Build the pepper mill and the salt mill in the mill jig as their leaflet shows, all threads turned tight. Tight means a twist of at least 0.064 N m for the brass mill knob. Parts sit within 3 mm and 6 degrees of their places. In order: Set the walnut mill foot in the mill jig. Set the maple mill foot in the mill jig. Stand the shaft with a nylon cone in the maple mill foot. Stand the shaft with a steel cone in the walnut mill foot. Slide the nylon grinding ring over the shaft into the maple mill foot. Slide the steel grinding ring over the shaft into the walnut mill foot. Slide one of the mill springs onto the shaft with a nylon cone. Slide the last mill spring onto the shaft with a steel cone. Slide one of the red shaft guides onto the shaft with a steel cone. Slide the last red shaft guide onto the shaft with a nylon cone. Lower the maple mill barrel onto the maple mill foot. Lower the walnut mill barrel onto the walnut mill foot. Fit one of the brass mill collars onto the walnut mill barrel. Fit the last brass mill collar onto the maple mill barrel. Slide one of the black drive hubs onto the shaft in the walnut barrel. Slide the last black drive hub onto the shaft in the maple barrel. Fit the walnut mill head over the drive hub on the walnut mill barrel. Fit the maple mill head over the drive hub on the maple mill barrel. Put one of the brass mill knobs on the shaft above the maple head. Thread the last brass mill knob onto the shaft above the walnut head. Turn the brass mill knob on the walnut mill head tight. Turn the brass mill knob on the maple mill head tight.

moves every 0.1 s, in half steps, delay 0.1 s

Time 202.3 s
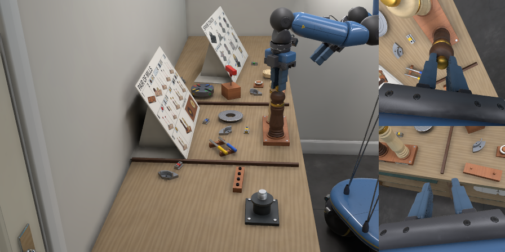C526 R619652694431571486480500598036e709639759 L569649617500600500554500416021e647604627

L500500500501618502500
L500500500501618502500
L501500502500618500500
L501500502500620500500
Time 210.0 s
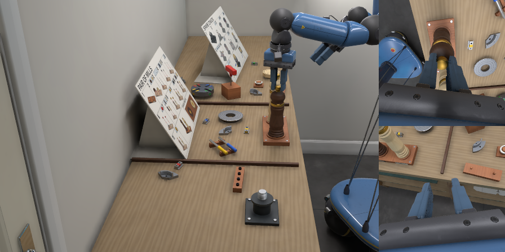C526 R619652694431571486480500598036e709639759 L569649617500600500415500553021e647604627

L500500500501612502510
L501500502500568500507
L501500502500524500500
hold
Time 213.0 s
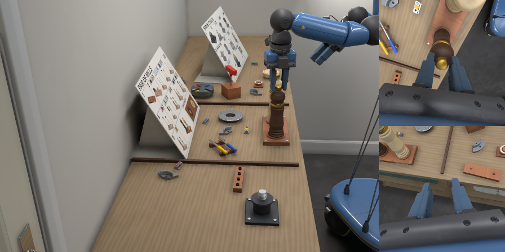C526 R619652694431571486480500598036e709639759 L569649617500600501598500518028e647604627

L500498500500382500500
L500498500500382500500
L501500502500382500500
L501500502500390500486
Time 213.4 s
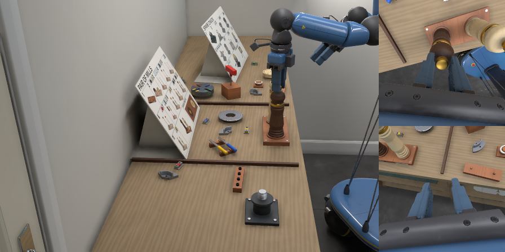C526 R619652694431571486480500598036e709639759 L569649617500600500547500588028e647604627

L500500500500430500500
hold
hold
L500498500500500500500
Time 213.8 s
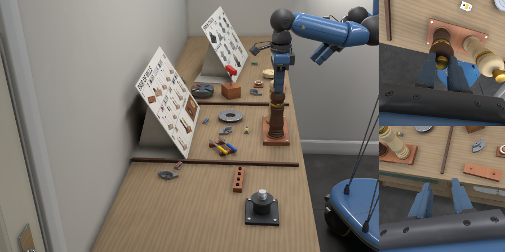C526 R619652694431571486480500598036e709639759 L569649617500600500507500600021e647604627

hold
L500498500500508500500
L500498500500550500500
L502498499500596500490
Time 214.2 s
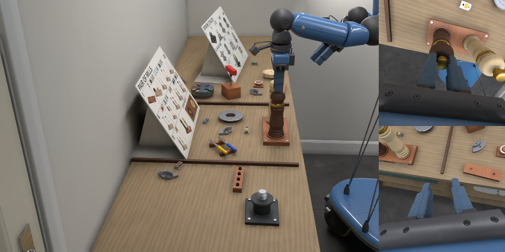C526 R619652694431571486480500598036e709639759 L569649617500600500514500599021e647604627

L502498499500614500500
L500498500500618500500
L500498500500618500500
L501498502500618500500
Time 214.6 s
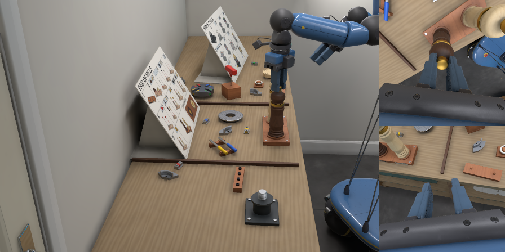C526 R619652694431571486480500598036e709639759 L569649617500600501584499554021e647604627

L501498502498618501500
L500498500501618502500
L500498500501618502500
L500498500501620502500
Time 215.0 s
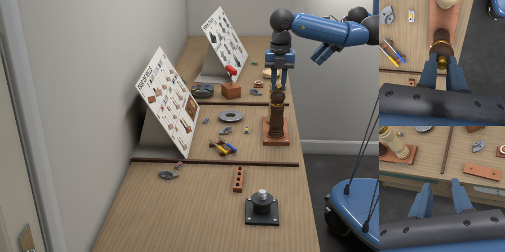C526 R619652694431571486480500598036e709639759 L569649617500600500595500468021e647604627

L500498500500620500500
L500498500500618500500
L501498502501618502500
L501498502501618502500
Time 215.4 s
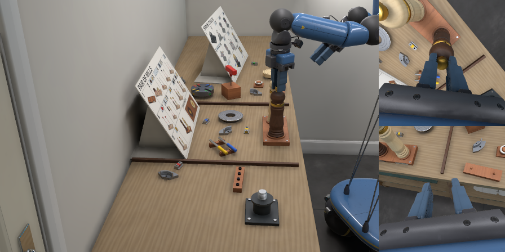C526 R619652694431571486480500598036e709639759 L569649617501600500534500406021e647604627

L501498502501618502500
L501498502500618500500
L499498503500618500500
L500498500500620500500
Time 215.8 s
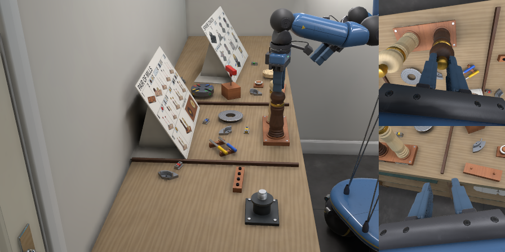C526 R619652694431571486480500598036e709639759 L569649617500600500448500415021e647604627

L500498500500620500500
L500498500502618499500
L501498502500618500500
L503498501501618502500
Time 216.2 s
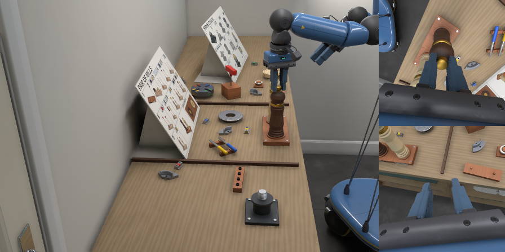C526 R619652694431571486480500598036e709639759 L569649617500600500401500489021e647604627

L503500501500618500500
L500500500500620500500
L500498500500620500500
L500498500500610500510
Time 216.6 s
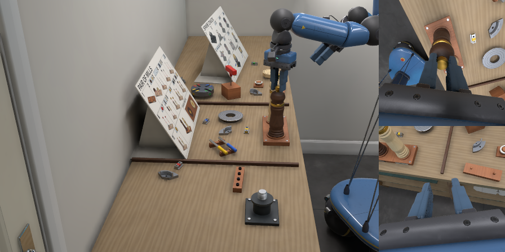C526 R619652694431571486480500598036e709639759 L569649617500600500430500571021e647604627

L500498500500568500507
L500498500500524500500
hold
hold
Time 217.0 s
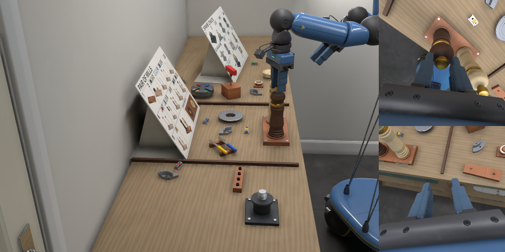C526 R619652694431571486480500598036e709639759 L569649617500600500465500594030e647604627

hold
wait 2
L501500502500454500500
L501500502500406500500
L500500500500390500500
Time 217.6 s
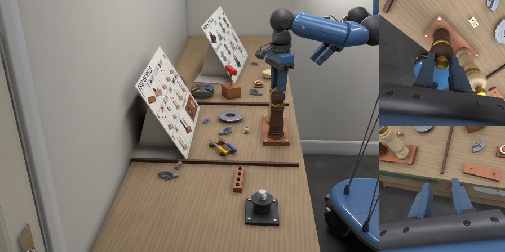C526 R619652694431571486480500598036e709639759 L569649617500600500452500588028e647604627

L502500499500390500500
L502498499502388499500
L500498500502388499500
L500500500500390500500
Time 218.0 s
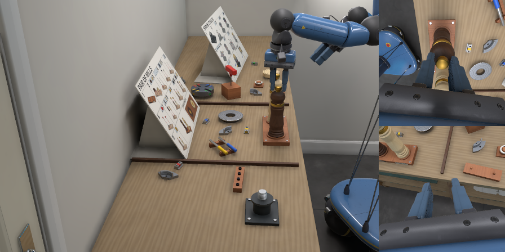C526 R619652694431571486480500598036e709639759 L569649617500600500403500523028e647604627

L500500500500390500500
L500500500500390500500
L500498500500388500500
L501500502500388500500
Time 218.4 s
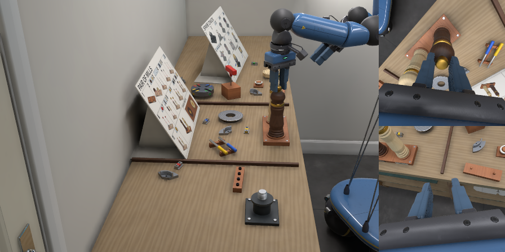C526 R619652694431571486480500598036e709639759 L569649617500600500418500443028e647604627

L500500500500390500500
L500500500502390499500
L500498500502388499500
L500498500500388500500
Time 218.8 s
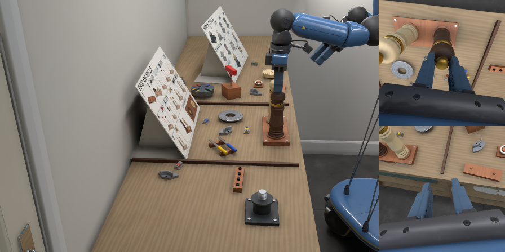C526 R619652694431571486480500598036e709639759 L569649617500600500488500401028e647604627

L500498500500390500500
L501500502500390500500
L502500499500396500486
L502500499502436499500
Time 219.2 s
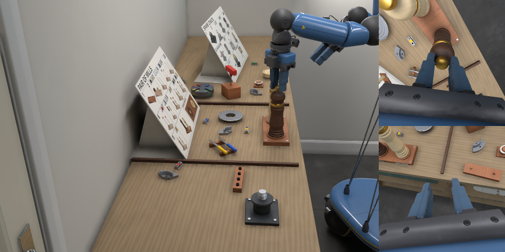C526 R619652694431571486480500598036e709639759 L569649617500600500566500425028e647604627

L500500500502478499500
hold
hold
hold
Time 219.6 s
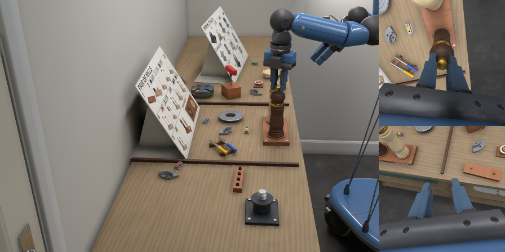C526 R619652694431571486480500598036e709639759 L569649617500600501585500447021e647604627

L500498500500508500500
L500498500500546500490
L500500500498588501500
L500500500499606503500
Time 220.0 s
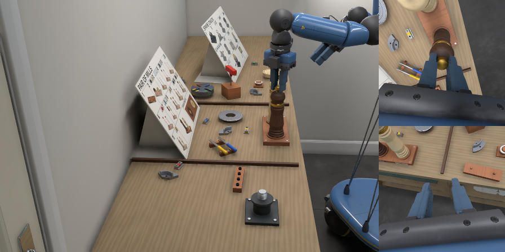C526 R619652694431571486480500598036e709639759 L569649617501600501570500428021e647604627

L500498500501610502500
L500498500500610500500
L500500500500610500500
L501500502500610500500
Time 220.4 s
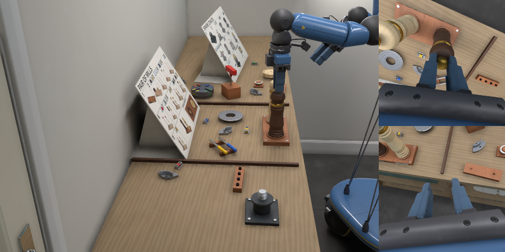C526 R619652694431571486480500598036e709639759 L569649617500600500494500400021e647604627

L501500502501610502500
L500500500501610502500
L500498500500612500500
L500500500500612500500
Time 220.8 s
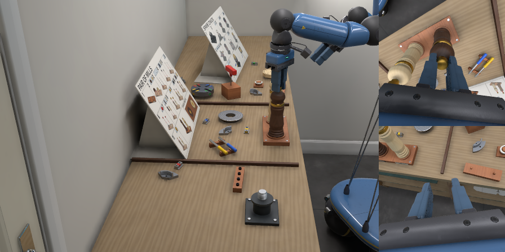C526 R619652694431571486480500598036e709639759 L569649617500600500422500438021e647604627

L500500500500612500500
L501500502500612500500
L501500502500612500500
L500500500500612500500
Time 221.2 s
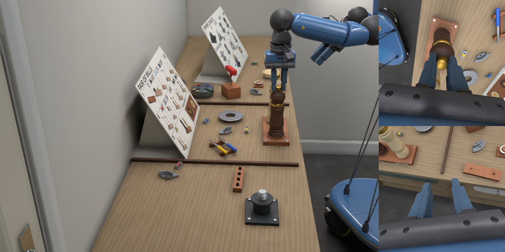C526 R619652694431571486480500598036e709639759 L569649617500600500401500516022e647604627

L500498500500604500500
L500498500501566502500
L500498500501526502500
hold
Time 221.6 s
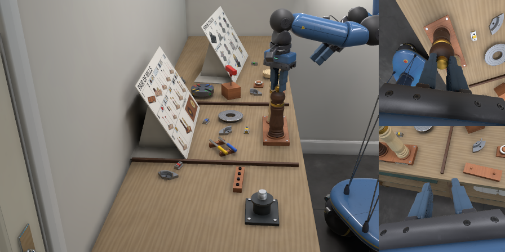C526 R619652694431571486480500598036e709639759 L569649617500600501427500569021e647604627

hold
L500500500500500500515
hold
hold
hold
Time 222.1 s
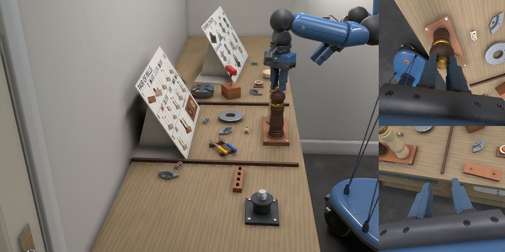C526 R619652694431571486480500598036e709639759 L569649617500600501428500569021e647604627

hold
hold
R498498497501500497500
R481496477502498492500
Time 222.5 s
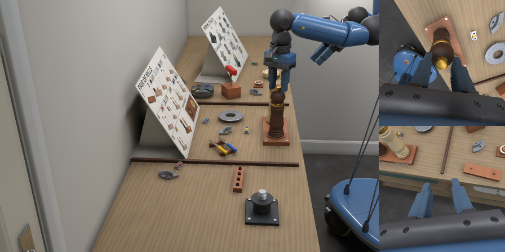C526 R619652694431571486480500598036e709639759 L569649617500600501428500569036e647604627

R460492452504494483500 L500498500
R443486432506490475500
R431482420508488471510
R428480415508488471500
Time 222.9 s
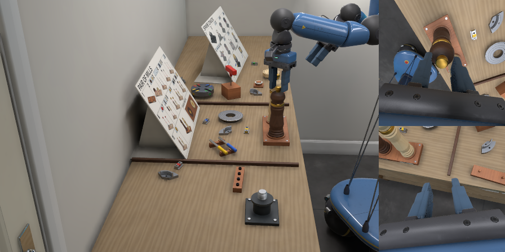C526 R611651685440579485476500597036e696642744 L569649617500600501428500570036e647604627

R429480417508488471500 L500496500
R430478419510488470500 L503480501
R431478420510488470500 L503462501
R432476418510488470500 L498452494498500501500
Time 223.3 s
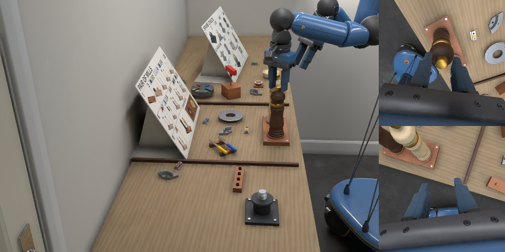C526 R595647666461591487467499594046e669635719 L569648617500600501428500570036e647604627

R434478421511488472500 L495454482497500502500
R441482436511490472500 L496474467494498506500
R447488453511492472500 L498494456493496507500
R454494465510492475500 L507508448493496507500
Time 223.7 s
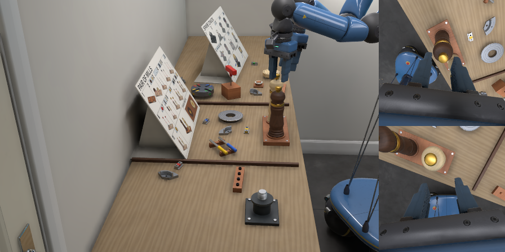C526 R581643650483598493459500591046e647617701 L568639613497600498428499569036e646602626

R465508475509494480500 L531518440493496507500
R477524486506496487500 L556532432493494504500
R490534495503498493500 L571542429493494504500
R499534498 L573546433494494506500
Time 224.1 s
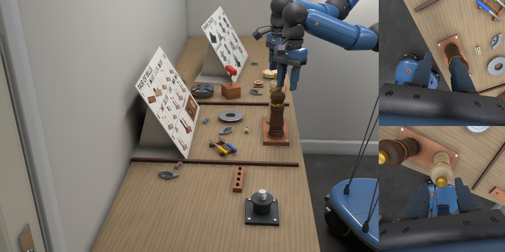C526 R573644644500600500455500589046e634600694 L574643600493599492425500566036e653610621

R503522501 L565542442
L549532455497496502500
L527518476
hold
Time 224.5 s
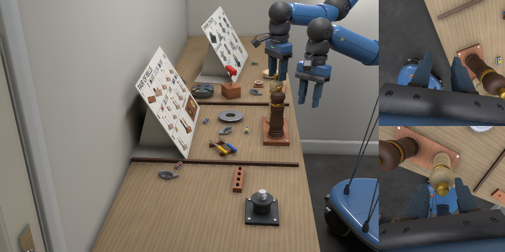C526 R573649644501600500455500589046e634600694 L588652587490599489423499564036e665621618

hold
hold
hold
hold
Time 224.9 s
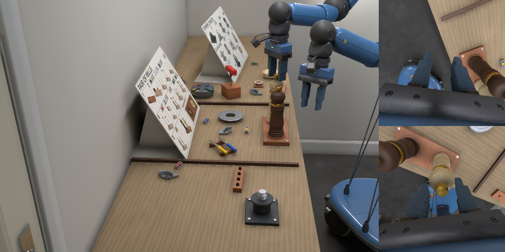C526 R573649644501600500455500589046e634600694 L589653586490599489423500563036e666622618

R502498499
R502498499
hold
hold
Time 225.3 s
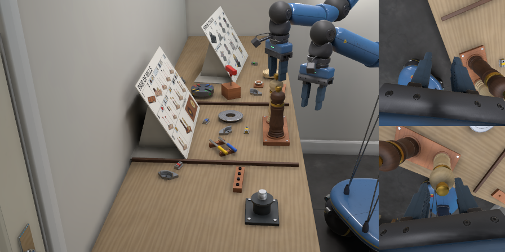C526 R573649644501600500455500589046e634600694 L589653586490599489423500563036e666621618

R501498502500500500482
R501498502500500500468
hold
R500500500
hold
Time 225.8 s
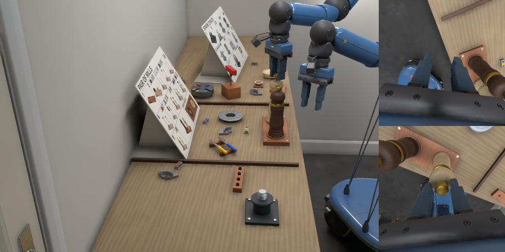C526 R573649644501600500455500589025e634600694 L589653586490599489423500563036e666621618

R500500500500508500500
R500500500501548502500
R500500500501594502500
R500500500500614500490
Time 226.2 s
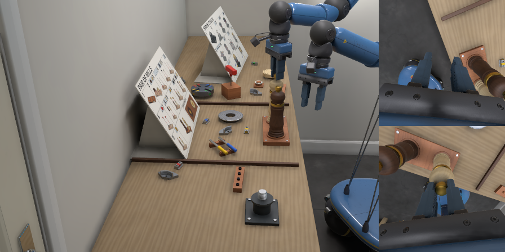C526 R573649644500600500469500595021e634600694 L589653586490599489423500563036e666621618

R499500503500618500500
R501500502500618500500
R501500502500618500500
R500500500502620499500
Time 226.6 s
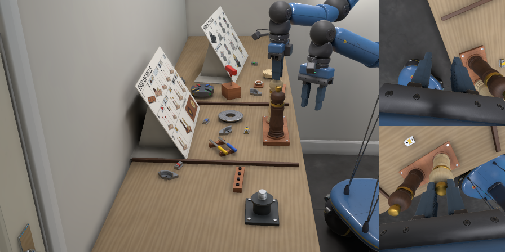C526 R573649644500600499554500584021e634601694 L589653586490599489423500563036e666621618

R500500500502620499500
R501500502502618499500
R501500502502618499500
R501500502502618499500
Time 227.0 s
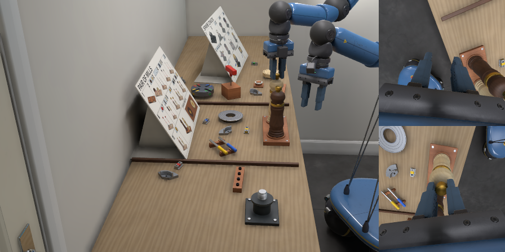C526 R573649644500600500599500510021e634601694 L589653586490599489423500563036e666621618

R503500501500618500500
R503500501500618500500
R501500502500618500500
R500500500500618500500
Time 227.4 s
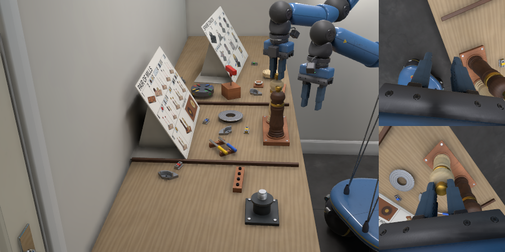C526 R573649644500600500570500429021e635601694 L589653586490599489423500563036e666621618

R500500500499618498500
R503500501500620500500
R503500501500620500500
R500500500500618500500
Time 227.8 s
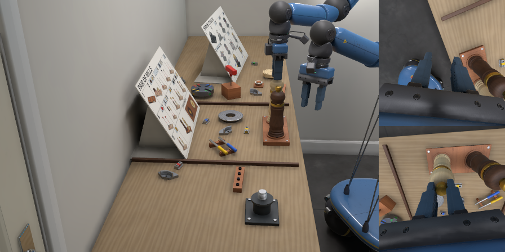C526 R573649644500600500487500401021e635601694 L589653586490599489423500563036e666621618

R500500500499618498500
R500500500500618500500
R502500499500618500500
R502500499500618500500
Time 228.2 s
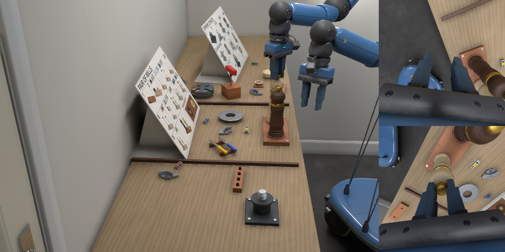C526 R573649644500600500415500448021e634601694 L589653586490599489423500563036e666621618

R500500500500618500500
R501500502500620500500
R501500502500612500510
R500500500500568500507
